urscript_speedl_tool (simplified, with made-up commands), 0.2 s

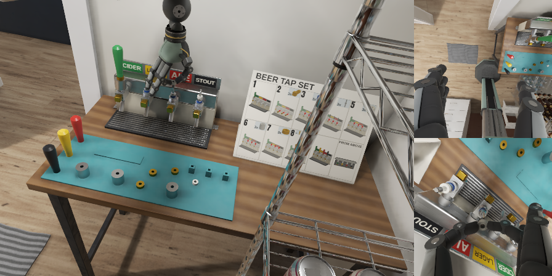R -52 467 780, 0 100 -1, -82 0 -57, 12, tips 0 -16 129, 23 88 141, 0 14 130, -23 78 145. L -573 128 760, 0 100 0, 98 0 -17, 126, tips 0 76 145, 23 -74 147, 0 -74 147, -23 -74 147. Base. Camera 671, 8 66 75, 99 -12 0

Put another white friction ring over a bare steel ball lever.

right: speedl(in_tool([-0.001, -0.002, 0.019, 0.00, 0.00, 0.00]), a=5)
right: rq_move(255)
right: set_thumb([0.000, 0.000, 0.000])
right: set_index([0.000, 0.000, 0.000])
right: set_middle([0.000, 0.000, 0.000])
right: set_ring([0.000, 0.000, 0.000])
left: speedl(in_tool([0.000, 0.000, 0.000, 0.00, 0.00, 0.00]), a=5)
left: rq_move(0)
left: set_thumb([0.000, 0.000, 0.000])
left: set_index([0.000, 0.000, 0.000])
left: set_middle([0.000, 0.000, 0.000])
left: set_ring([0.000, 0.000, 0.000])
set_base([0.000, 0.000, 0.00])
